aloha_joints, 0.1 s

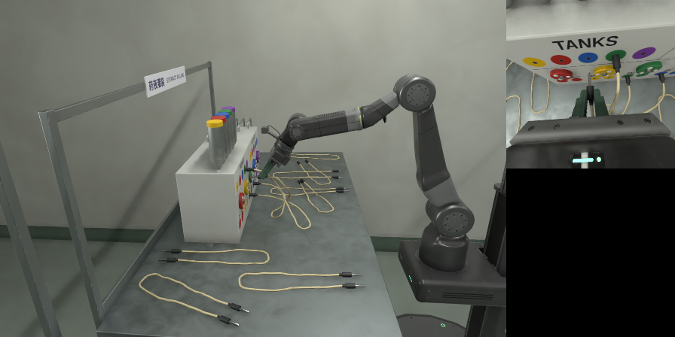R joints 2 28 73 1 45 -2, 687 -79 207, 57 0 -82, 0 -100 1, 13. Torso joints 341. Base. Camera 547 1106 686, 14 -92 -36, -99 -13 -5
[0.026, 0.480, 1.268, 0.017, 0.787, -0.040, 0.11, 0.341, 0.000, 0.000, 0.000]

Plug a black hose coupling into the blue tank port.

[0.026, 0.496, 1.246, 0.015, 0.790, -0.037, 0.00, 0.341, 0.000, 0.000, 0.000]
